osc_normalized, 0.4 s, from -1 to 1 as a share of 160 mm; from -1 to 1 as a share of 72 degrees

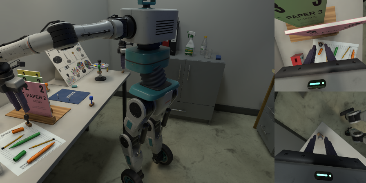R 471 -183 821, 0 0 -100, -85 53 0, 38. L 238 682 865, 8 -15 -99, -89 -46 0, 38. Base. Camera -627 837 1313, 60 -67 -44, -74 -68 2

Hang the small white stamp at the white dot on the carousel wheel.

[-0.001, 0.000, 0.001, 0.000, 0.000, 0.000, 0.80, 0.000, 0.000, 0.000, 0.000, 0.000, 0.000, 0.41, 0.000, 0.000, 0.000]
